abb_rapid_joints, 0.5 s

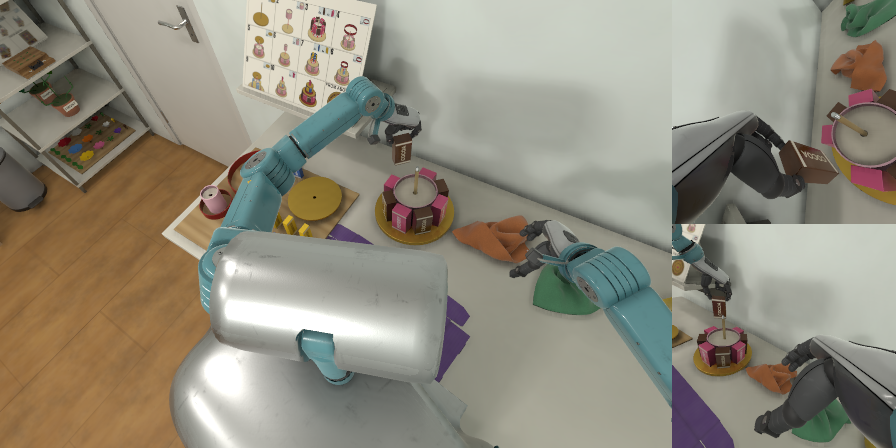R joints 73 44 -60 119 62 -69 65, 480 -79 293, -10 41 -90, 97 23 0, 81, tips 15 -2 124, 21 95 126, 4 95 125. L joints 72 42 -50 70 63 -65 -22, 655 332 239, 15 21 -97, -81 59 0, 27, tips 15 -18 124, 15 -74 125, 6 -45 63. Torso joints 336. Base. Camera 12 -109 990, 35 44 -83, 65 -75 -12
T_ROB_R: MoveAbsJ [72.9,44.3,-60.5,118.7,62.3,-69.3,64.6], vmax, fine, tool0;
T_ROB_R: g_MoveTo 81.4;
T_ROB_R: Set_thumb [15.1,-1.5,123.9];
T_ROB_R: Set_index [20.8,94.9,125.6];
T_ROB_R: Set_middle [3.8,94.8,125.1];
T_ROB_L: MoveAbsJ [71.6,42.0,-49.9,70.1,63.4,-65.0,-22.3], vmax, fine, tool0;
T_ROB_L: g_MoveTo 26.6;
T_ROB_L: Set_thumb [15.0,-17.8,124.2];
T_ROB_L: Set_index [15.4,-73.9,125.2];
T_ROB_L: Set_middle [6.5,-45.0,63.0];
Set_torso [336.0];
Set_base [0.0,0.0,0.0];

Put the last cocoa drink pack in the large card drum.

T_ROB_R: MoveAbsJ [72.9,44.4,-60.5,118.7,62.4,-69.2,64.5], vmax, fine, tool0;
T_ROB_R: g_MoveTo 81.9;
T_ROB_R: Set_thumb [14.7,-1.6,123.8];
T_ROB_R: Set_middle [3.8,94.7,125.1];
T_ROB_L: MoveAbsJ [70.0,38.1,-50.2,63.3,63.9,-60.3,-28.0], vmax, fine, tool0;
T_ROB_L: g_MoveTo 11.5;
T_ROB_L: Set_thumb [16.3,-38.4,120.2];
T_ROB_L: Set_index [17.6,-53.9,120.3];
T_ROB_L: Set_middle [6.5,-45.0,62.9];
Set_base [-0.1,0.2,0.0];
